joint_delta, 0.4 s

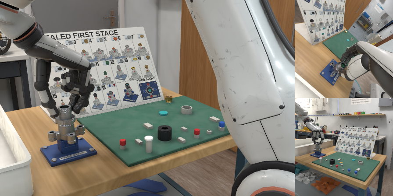R joints -19 20 91 -65 96 83, 623 51 126, 0 1 -100, 12 -99 -1, 33, tips 21 39 176, 34 94 177, 9 94 178, -14 58 82, -31 58 74. Torso joints 448. Base. Camera -97 340 406, 75 -57 -32, -61 -80 0

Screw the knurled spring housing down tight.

R538353691596108306501t500500500i500500501m500499501r500499512l501497510 B500500500
